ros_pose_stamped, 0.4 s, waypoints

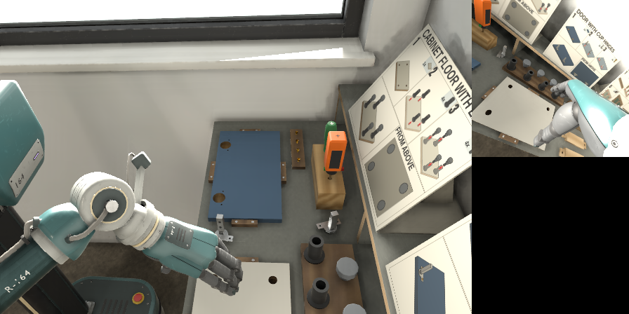R 536 -211 276, 0 -1 -100, 100 -1 0, 96, tips 15 -12 123, 21 106 124, 4 106 125, -13 107 122, -28 104 102. Base. Camera 659 -519 851, -11 71 -70, 99 9 -6
pose: {position: {x: 0.5363, y: -0.2109, z: 0.2762}, orientation: {x: 0.709, y: 0.705, z: -0.003, w: 0.003}}
gripper: {position: 0.0960}
thumb: {thumb_x: 0.0150, thumb_y: -0.0121, thumb_z: 0.1231}
index: {index_x: 0.0211, index_y: 0.1057, index_z: 0.1242}
middle: {middle_x: 0.0040, middle_y: 0.1064, middle_z: 0.1253}
ring: {ring_x: -0.0125, ring_y: 0.1068, ring_z: 0.1216}
little: {little_x: -0.0282, little_y: 0.1044, little_z: 0.1022}
base: {forward: 0.0000, left: 0.0000, turn_left: 0.000}

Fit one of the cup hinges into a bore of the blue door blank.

pose: {position: {x: 0.5363, y: -0.2109, z: 0.2760}, orientation: {x: 0.709, y: 0.705, z: -0.003, w: 0.003}}
gripper: {position: 0.0744}
thumb: {thumb_x: 0.0149, thumb_y: -0.0120, thumb_z: 0.1231}
index: {index_x: 0.0156, index_y: 0.1057, index_z: 0.1242}
middle: {middle_x: 0.0050, middle_y: 0.0477, middle_z: 0.0905}
ring: {ring_x: -0.0105, ring_y: 0.0426, ring_z: 0.0929}
little: {little_x: -0.0231, little_y: 0.0527, little_z: 0.1006}
